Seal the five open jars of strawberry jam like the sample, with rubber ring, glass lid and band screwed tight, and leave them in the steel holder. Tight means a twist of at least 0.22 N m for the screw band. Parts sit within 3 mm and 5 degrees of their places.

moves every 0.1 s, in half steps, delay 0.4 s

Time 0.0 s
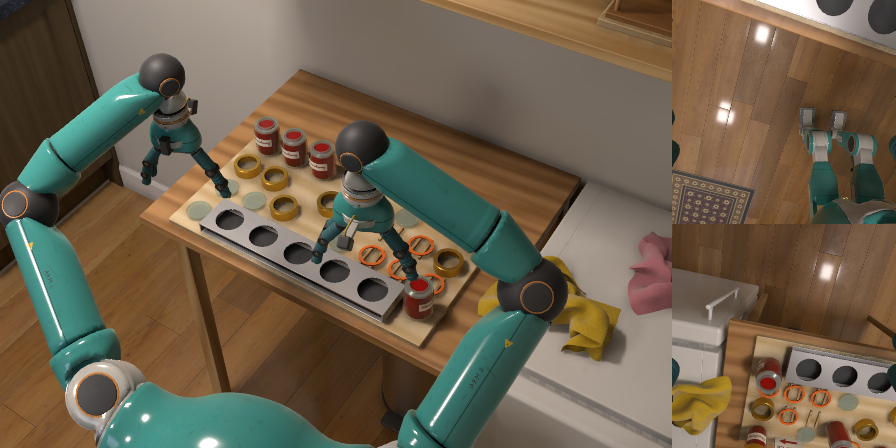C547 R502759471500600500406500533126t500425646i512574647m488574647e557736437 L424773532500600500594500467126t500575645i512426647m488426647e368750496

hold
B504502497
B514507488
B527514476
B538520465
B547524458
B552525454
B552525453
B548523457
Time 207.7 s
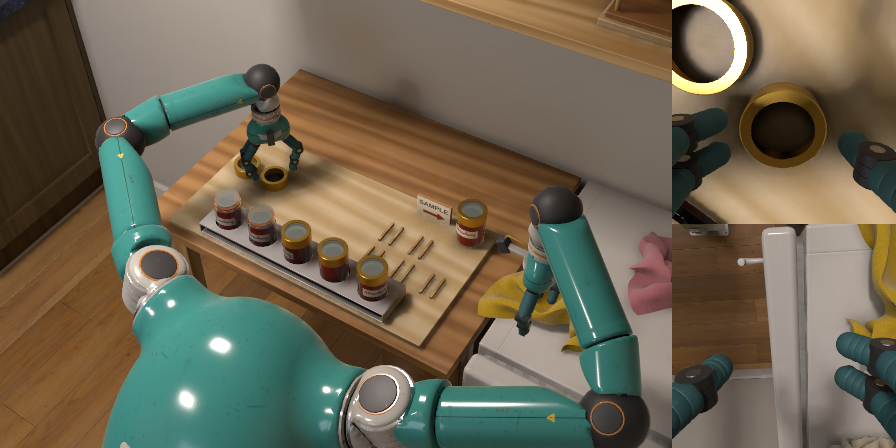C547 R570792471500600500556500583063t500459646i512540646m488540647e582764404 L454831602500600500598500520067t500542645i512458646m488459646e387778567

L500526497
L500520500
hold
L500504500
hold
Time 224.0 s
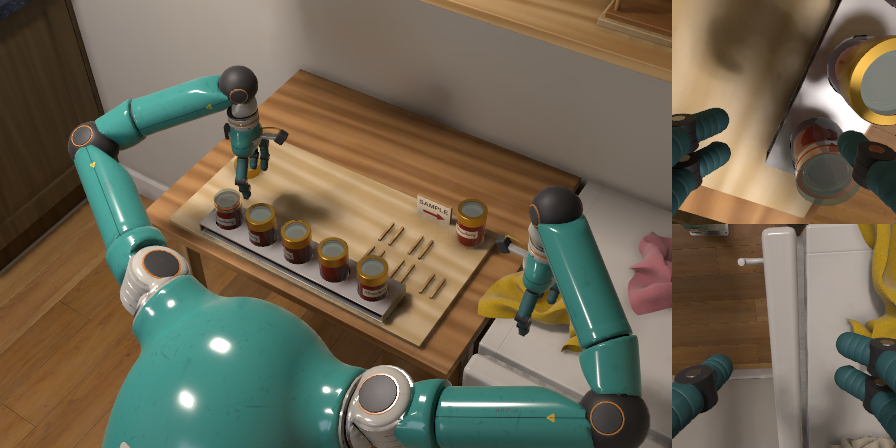C547 R570792471500600500556500583063t500459646i512540646m488540647e582764404 L446812577500600499486499401066t500542645i512459647m488459646e376777562

L485530572503392500500
L485534569503392500500
L487538565502392499500e513510507
L489542559502398499500e513510507
L493540540503422500500e509512505
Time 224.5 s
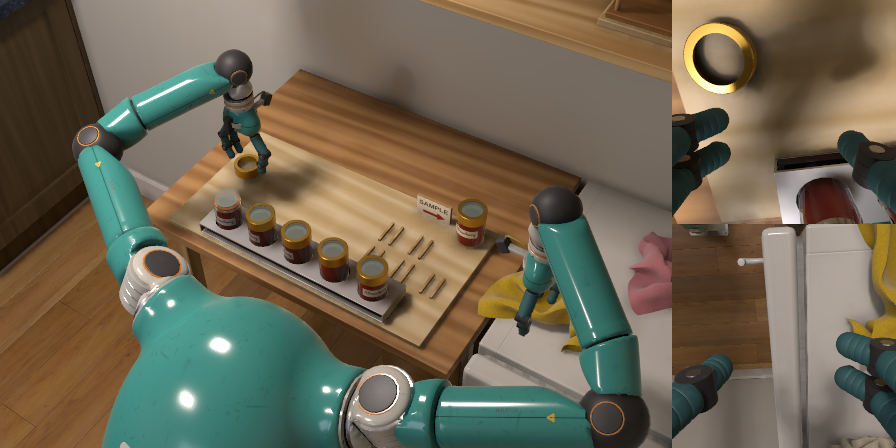C547 R570792471500600500556500583063t500459646i512540646m488540647e582764404 L442819597500600499578499438066t500542645i512459647m488459646e377779563

L496538521501452502500e505510504
L498522507500478500500e498508501
L500506500e496504498
Le499498498
hold
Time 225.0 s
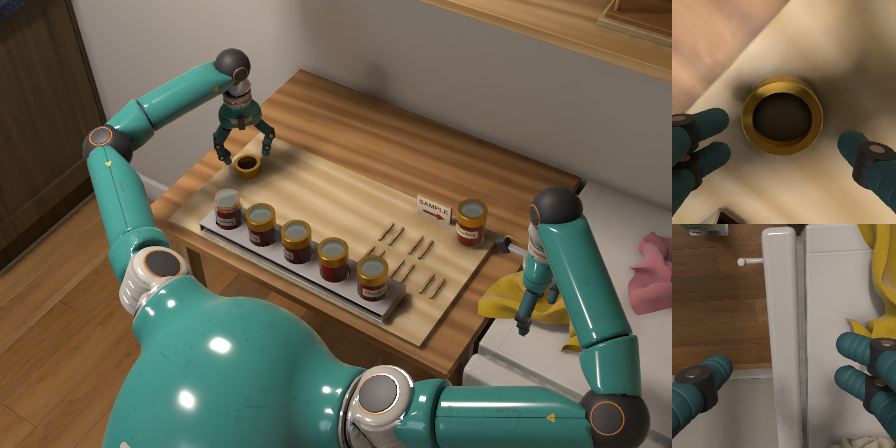C547 R570792471500600500556500583063t500459646i512540646m488540647e582764404 L439829612500600500598500519066t500542645i512459647m488459646e381782565

hold
L502514499
L502526499
L502528499
L499520498
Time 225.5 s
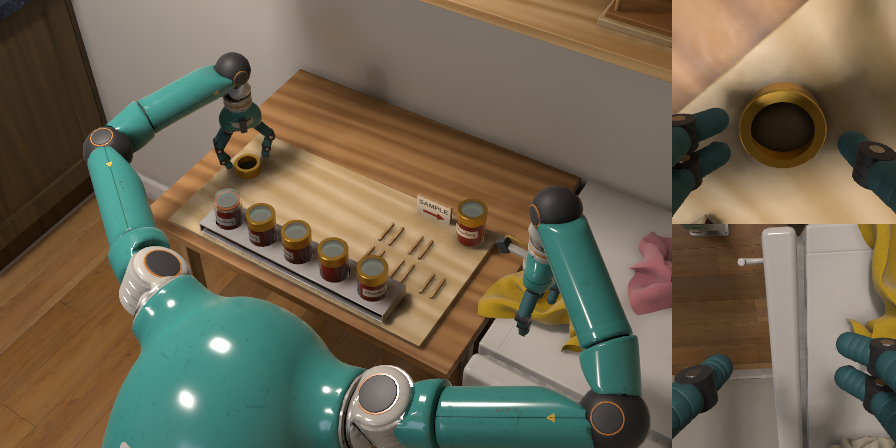C547 R570792471500600500556500583063t500459646i512540646m488540647e582764404 L439831612500600500597500525066t500542645i512459647m488459646e381783565

L500510500
hold
hold
hold
Lt500492500i500508500m500508500
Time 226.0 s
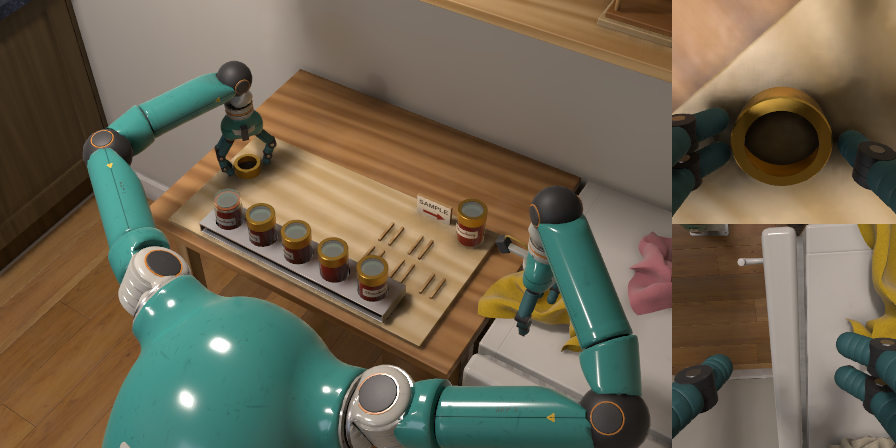C547 R570792471500600500556500583063t500459646i512540646m488540647e582764404 L439836612500600500597500525066t500542645i512459647m488459646e380784565

Lt500488500i500512500m500512500
Lt500488500i500512500m500512500
Lt500494499i500504499m500504500
Lt500481495i500512497m500513497
Lt500469489i500522494m500523494
Lt500467488i500525493m500526493
Lt500466487i500527492m500528492
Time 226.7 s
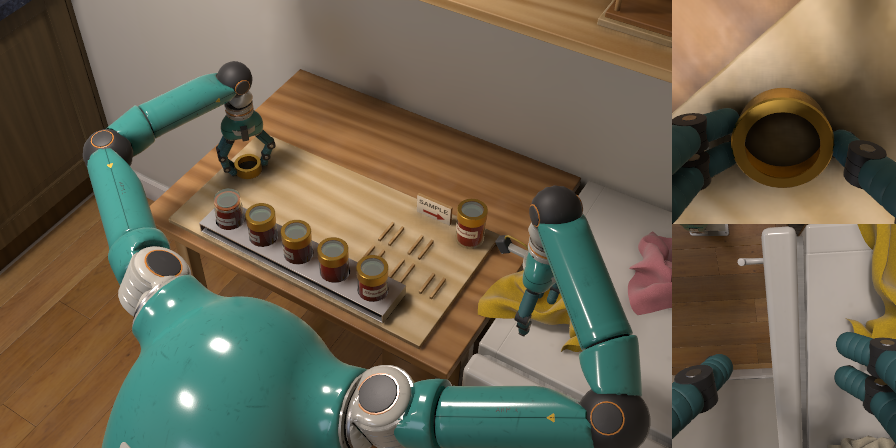C547 R570792471500600500556500583063t500459646i512540646m488540647e582764404 L439837612500600500597500525054t500536646i512465647m488465647e380785565

Li500528492
Lt500467488
hold
L500494500
L500484500
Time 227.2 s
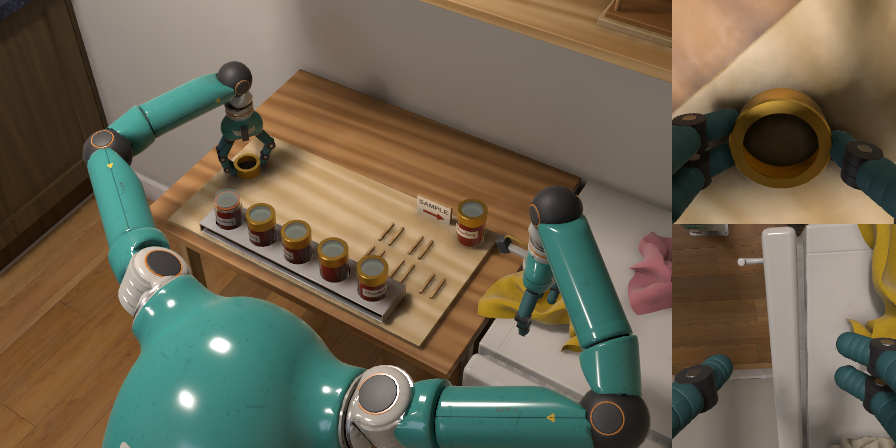C547 R570792471500600500556500583063t500459646i512540646m488540647e582764404 L439837612500600500597500525051t500533645i512466646m488465646e380785565

L498466491500476500500
L497450477502436499500
L495444464502408499500
L493446452500398500500
L493452448499398498500
L492456443499396498500
L492458440497396500500
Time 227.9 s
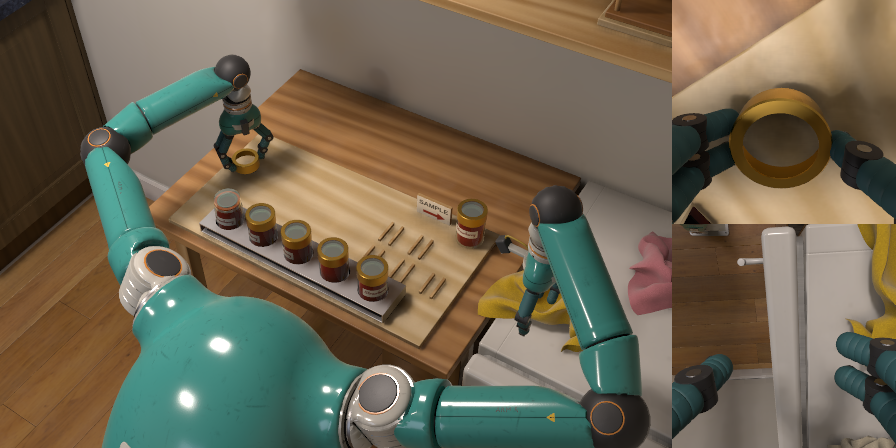C547 R570792471500600500556500583063t500459646i512540646m488540647e582764404 L439830610501600500589499546051t500533645i512466646m488465646e379782564

L491460439497396500500
L491462439499396498500e476474478
L490466437499396498500e475474477
L491468436499398498500
L490472435497396500500
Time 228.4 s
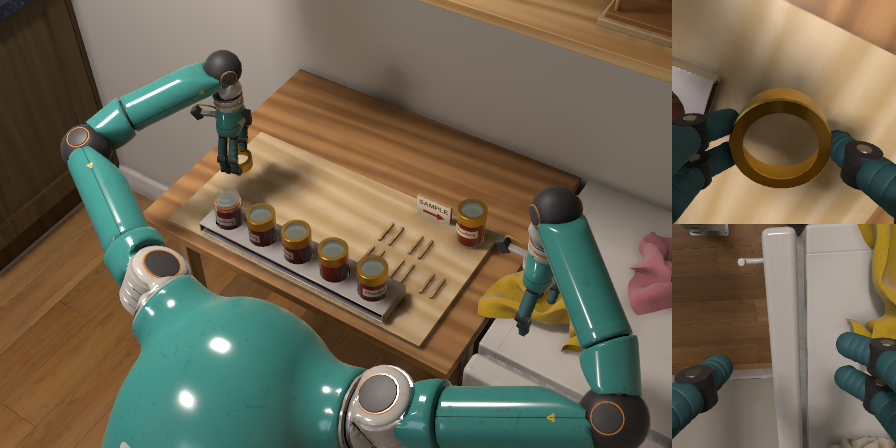C547 R570792471500600500556500583063t500459646i512540646m488540647e582764404 L437817595500600501514499599051t500533645i512466646m488465646e372776560

L490482435497396500500
L490496437499400498500
L492512450499422498500
L496528475497456500500
L499528496498484501500
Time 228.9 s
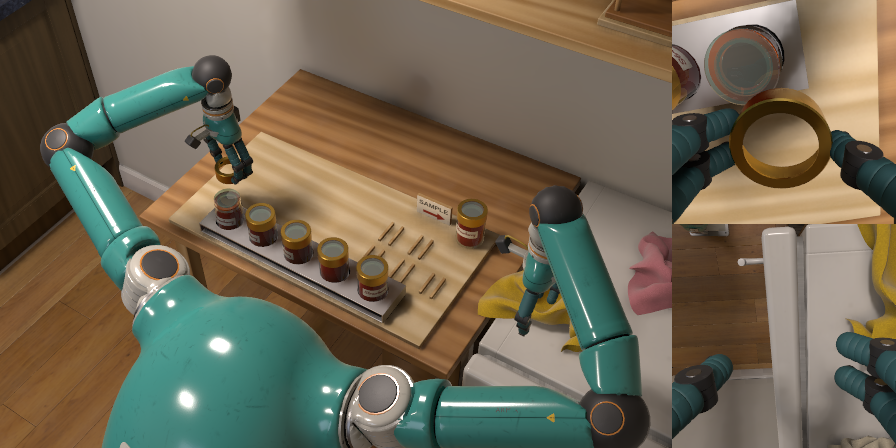C547 R570792471500600500556500583063t500459646i512540646m488540647e582764404 L434808578500600501426499567051t500533645i512466646m488465646e366770554

hold
L500504500
L500500500499500498500
hold
hold
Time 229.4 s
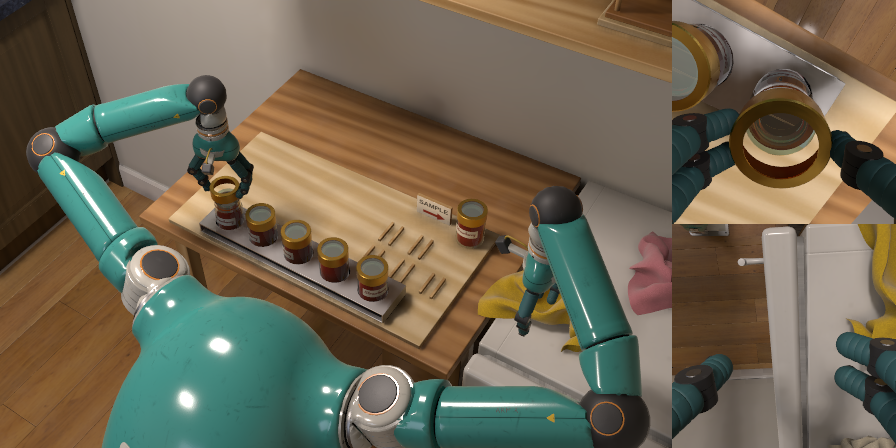C547 R570792471500600500556500583063t500459646i512540646m488540647e582764404 L432811568499600500401499516051t500533645i512466646m488465646e361769550

L500502500
L500504500
L500508500
L500510500
L500510500
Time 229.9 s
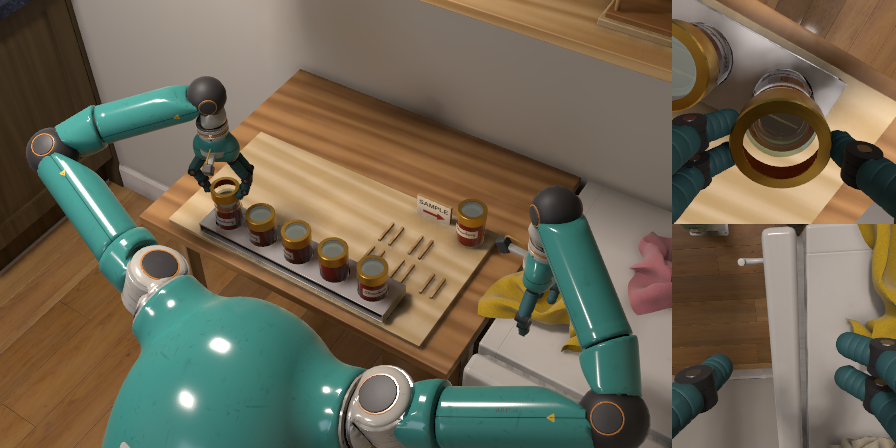C547 R570792471500600500556500583063t500459646i512540646m488540647e582764404 L432812568500600500401500516051t500533645i512466646m488465646e361769550

L500510500
L499512498
L499512498
L500512500
L500512500
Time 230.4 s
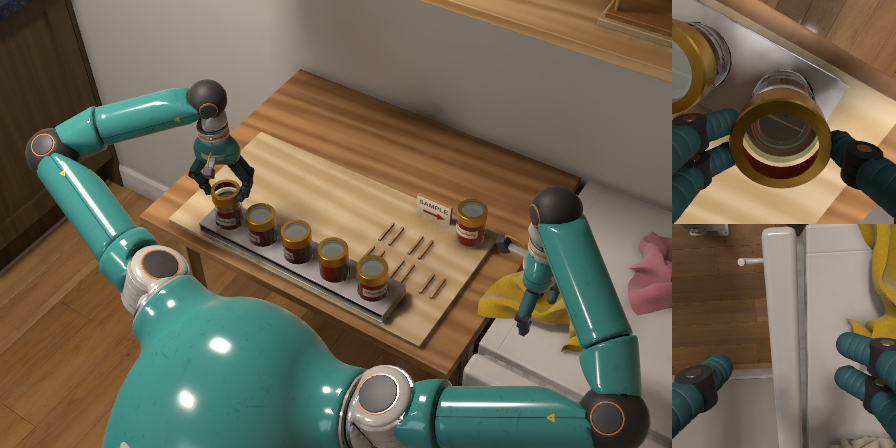C547 R570792471500600500556500583063t500459646i512540646m488540647e582764404 L432814568500600500401500516051t500533645i512466646m488465646e361770550

L500512500
L500508500
hold
L500500500
hold
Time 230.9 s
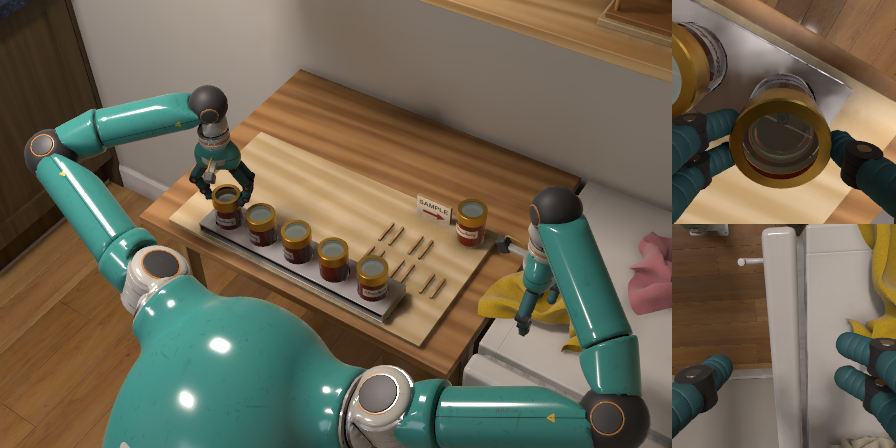C547 R570792471500600500556500583063t500459646i512540646m488540647e582764404 L432817567500600500401500516051t500533645i512466646m488465646e360770549

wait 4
L500502500501550502500
L501502502501600502500
L501502502500618503500
L501502502500616503500
L501502502501618502500
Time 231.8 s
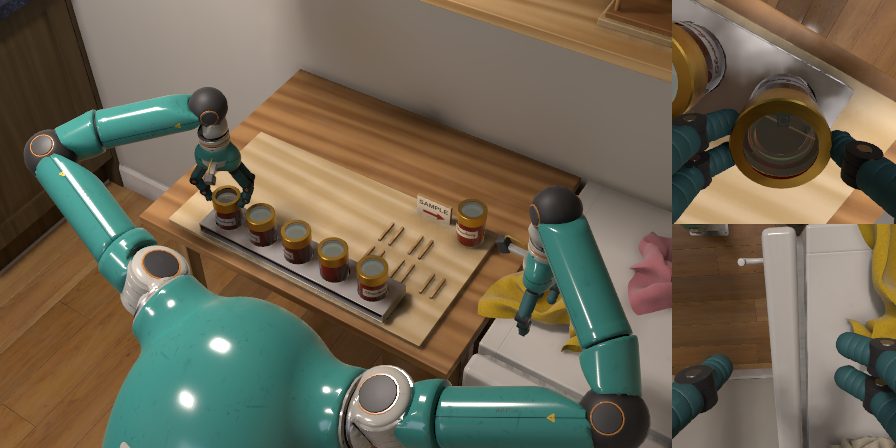C547 R570792471500600500556500583063t500459646i512540646m488540647e582764404 L432818568500600500401500516051t500533645i512466646m488465646e360770549

L500502500501620502500
L500502500501620502500
L503502500501618502500
L503502500501618502500
L502502499500620500500
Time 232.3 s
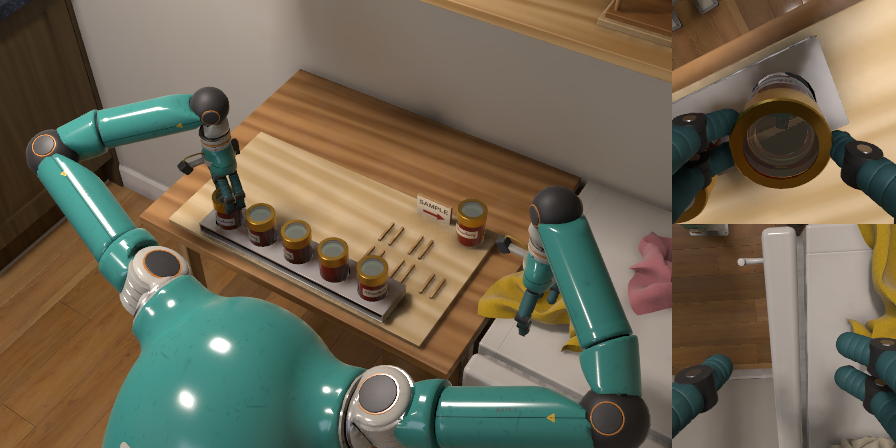C547 R570792471500600500556500583063t500459646i512540646m488540647e582764404 L433818568500600500463500593051t500533645i512466646m488465646e361771550

L502502499500618500500
L502502499500618500500e498494497
L502502499500620500500
L500502497502620499500
L500502497502620499500
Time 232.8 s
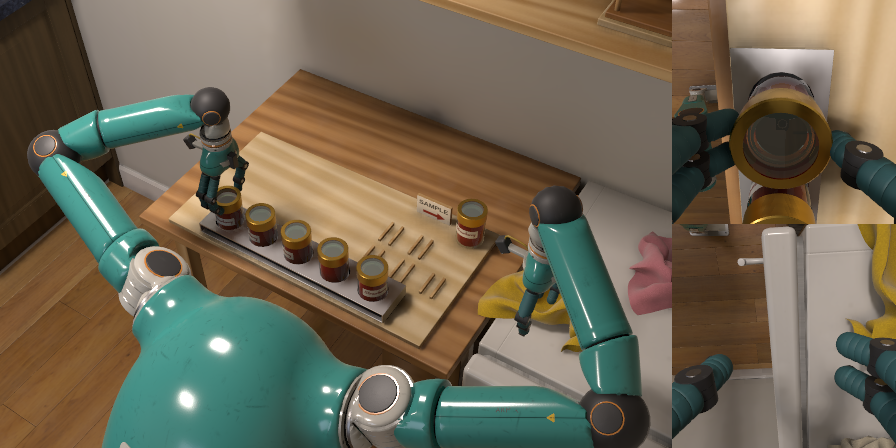C547 R570792471500600500556500583063t500459646i512540646m488540647e582764404 L433818568500600500568500574051t500533645i512466646m488465646e361771551

L499502498500620500500
L499502498500620500500
L499502498500618500500
L499502498500620500500
L499502498500620500500
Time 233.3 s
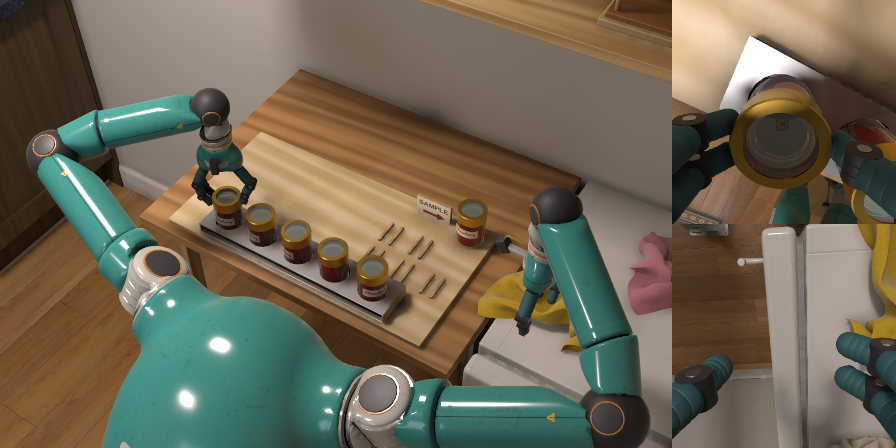C547 R570792471500600500556500583063t500459646i512540646m488540647e582764404 L433818567500600500596500472051t500533645i512466646m488465646e361771550

L499502498500618500500
L500502500498618501500
L498502501498620501500m500529491
L498502501500612500500
L499502498500570500500e499494496
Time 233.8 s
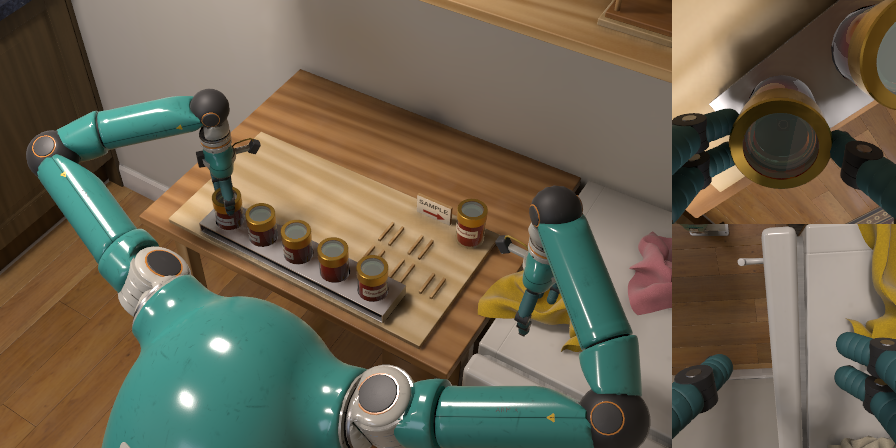C547 R570792471500600500556500583063t500459646i512540646m488540647e582764404 L433818567500600500517500401051t500533645i512466646m488465646e361771550

L500502500500526500500
hold
hold
L500500500498500501500t500475493i500521496m500522495
L500498500498502501500t500491498i500507499m500508499
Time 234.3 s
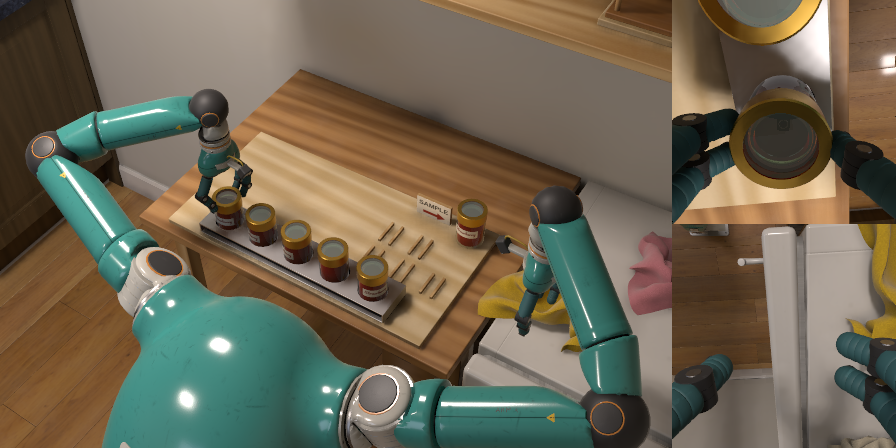C547 R570792471500600500556500583063t500459646i512540646m488540647e582764404 L432819567500600500429500430051t500533645i512466646m488465646e360771550

L500498500500498500500t500501500i500499500m500499500
L499500498500486500500t500502500i500498500m500498500
L500500497500448500500t500503500i500497500m500497500
L502500499500410500500t500503500i500496500m500497500
L500500500500394500500t500506500i500495500m500495500
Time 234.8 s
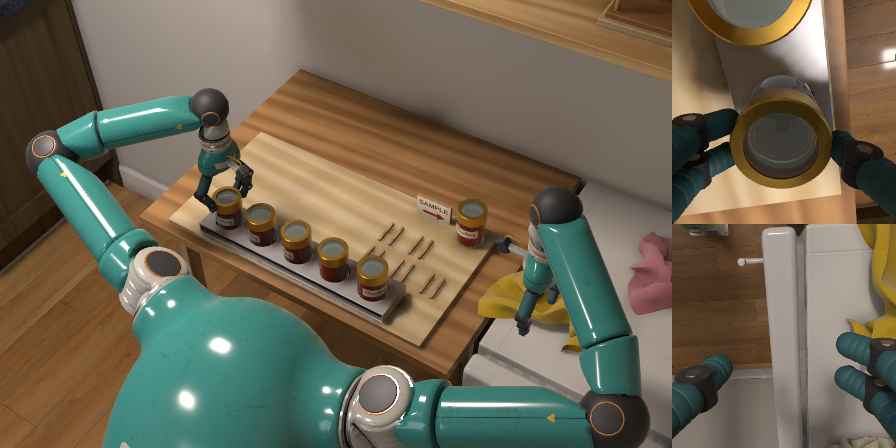C547 R570792471500600500556500583063t500459646i512540646m488540647e582764404 L433819567500600499427499432052t500534645i512465647m488465646e360771550

L500500500500392500500m500496500
L503500500500390500500i500498500m500498500
L503500500502390499500
L501500502502392499500m500501500
L501500502499392498500
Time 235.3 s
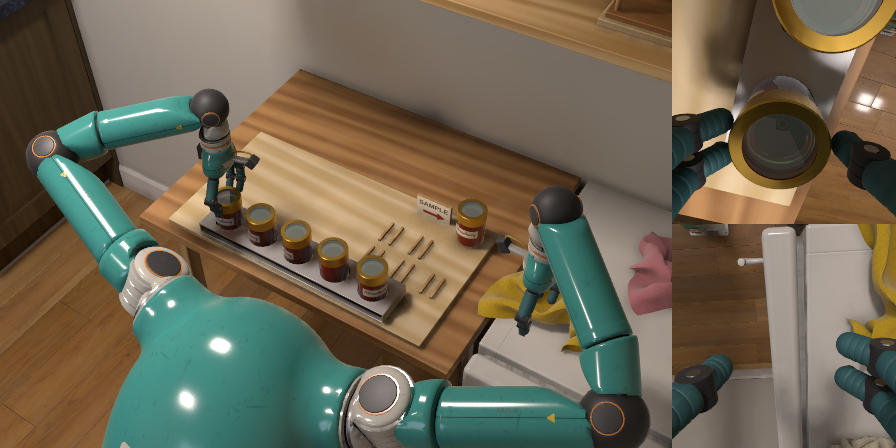C547 R570792471500600500556500583063t500459646i512540646m488540647e582764404 L433819567500600499475499403061t500539645i512461647m488460646e360771550

L501500502499390498500
L501500502500390500500
L500500500500390500500e502494499
L500500500500390500500
L501498502502392499500
